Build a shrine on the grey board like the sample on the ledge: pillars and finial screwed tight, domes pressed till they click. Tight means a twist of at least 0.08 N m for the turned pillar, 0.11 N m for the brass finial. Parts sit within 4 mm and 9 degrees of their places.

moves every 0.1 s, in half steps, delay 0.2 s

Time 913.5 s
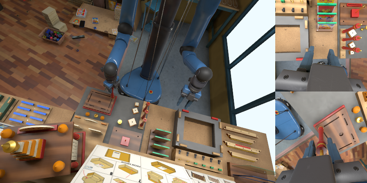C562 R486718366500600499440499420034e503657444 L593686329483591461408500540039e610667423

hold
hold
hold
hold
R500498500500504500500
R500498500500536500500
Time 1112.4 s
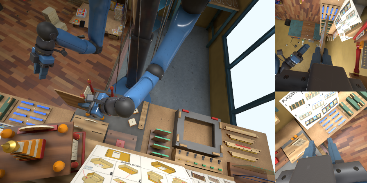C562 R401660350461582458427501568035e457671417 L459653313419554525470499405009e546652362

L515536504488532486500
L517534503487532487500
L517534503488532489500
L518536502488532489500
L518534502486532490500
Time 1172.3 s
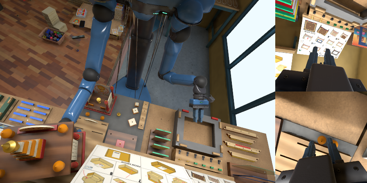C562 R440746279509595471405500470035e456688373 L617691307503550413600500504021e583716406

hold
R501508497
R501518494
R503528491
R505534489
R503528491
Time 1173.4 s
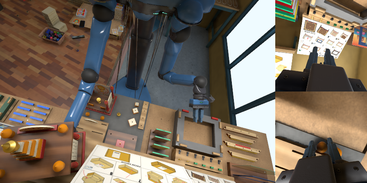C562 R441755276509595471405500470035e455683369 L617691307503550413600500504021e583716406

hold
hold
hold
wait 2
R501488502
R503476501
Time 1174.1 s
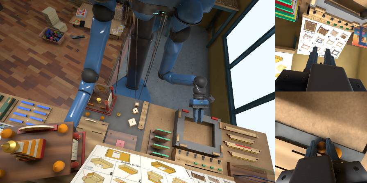C562 R441755276509595471405500470027e455683369 L617691307503550413600500504021e583716406

R508464504498502501500
R512456511
R517450518
R522444519498502501500
R528436520497504502500
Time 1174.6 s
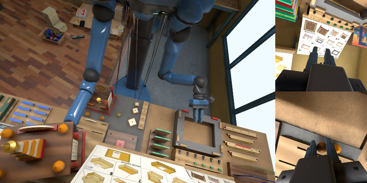C562 R442748277508595470404499471027e457687372 L617691307503550413600500504021e583716406

R533428521497504502500
R536422522497502502500
R535424520496502501500
R534428518494502502500
R531432518494502502500
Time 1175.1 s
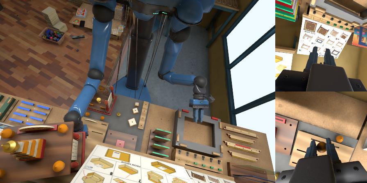C562 R450729283506594466404496474027e461694378 L617691307503550413600500504021e583716406

R531438518493502500500
R530442516493502500500
R530444516491502501500
R533446517491502501500
R534448518491502501500
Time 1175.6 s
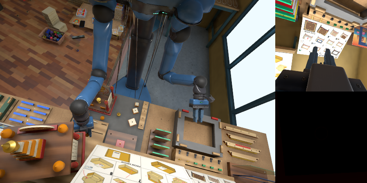C562 R458713287504592461403494476027e465696380 L617691307503550413600500504021e583716406

R535448520489500502500
R536452524488500501500
R537456526488502501500
R538460528488502501500
R543464532488500501500
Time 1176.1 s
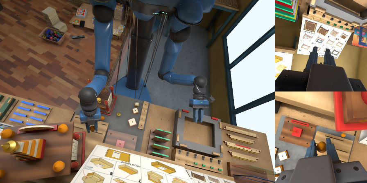C562 R468697293502587451403490478027e470698382 L617691307503550413600500504021e583716406

R544470538488500501500
R544476540488500501500
R542486542491500501500
R543494543491500501500
R544502548493500500500
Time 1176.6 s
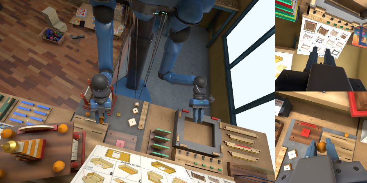C562 R480687302501581441403487481027e476702388 L617691307503550413600500504021e583716406

R547512555494500499500
R552530567
R554546574502498499500
R550560575507498500500
R543570572513496498500
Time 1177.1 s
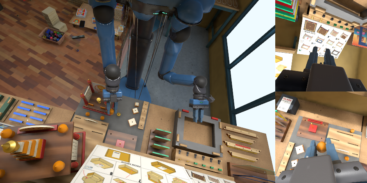C562 R491689315500577436403485482027e481709401 L617691307503550413600500504021e583716406

R537582567518496498500
R531590561521496496500
R525596555524494496500
R521600549527494497500
R517602544527496497500
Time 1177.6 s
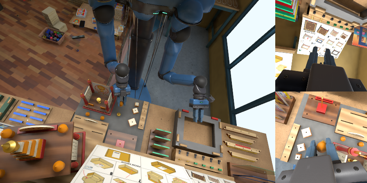C562 R505711336503584446403490477027e479715422 L617691307503550413600500504021e583716406

R516602538524496496500
R513602530518496498500
R509596521513496498500
R506580513508498497500
R503562508
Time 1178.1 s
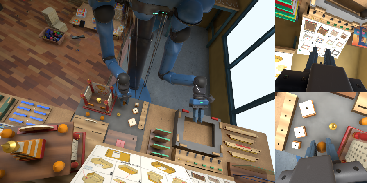C562 R510739347508594467404498472027e474716433 L617691307503550413600500504021e583716406

R499542503
R500526500
R500512500
hold
hold
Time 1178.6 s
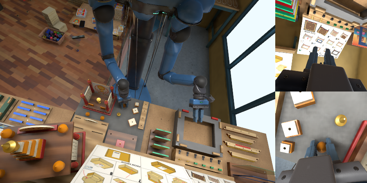C562 R510755349509595470404500471027e472716438 L617691307503550413600500504021e583716406

R500500500501500502516
hold
hold
hold
hold
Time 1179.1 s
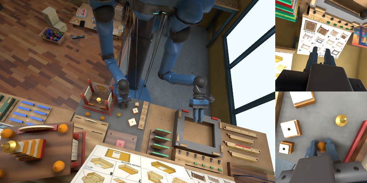C562 R510755349509595470404499471027e473716437 L617691307503550413600500504021e583716406

hold
R499494503
R499486506
R498474508
R497462509
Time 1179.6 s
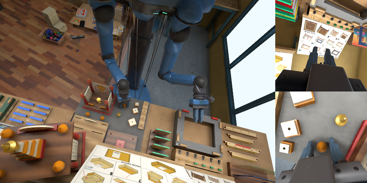C562 R510754349508595470404499471043e472716437 L617691307503550413600500504021e583716406

R495462511
R496472505499500498500
R494480492499504498477
R491482475496508498500
R487484463493512497500
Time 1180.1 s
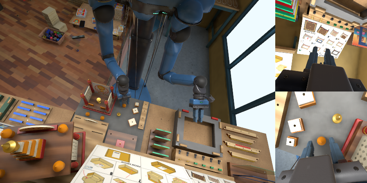C562 R509746351509595470404500471043e472716438 L617691307503550413600500504021e583716406

R485486460492514498500
R488486465493512500500
R492490477496508501500
R495496489497504499500
R499498496
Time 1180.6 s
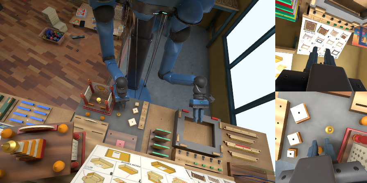C562 R506742342507593464402500481020e474716433 L617691307503550413600500504021e583716406

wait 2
L500500500
B497502500
B490506500
B480512500
R503496505 B471517500
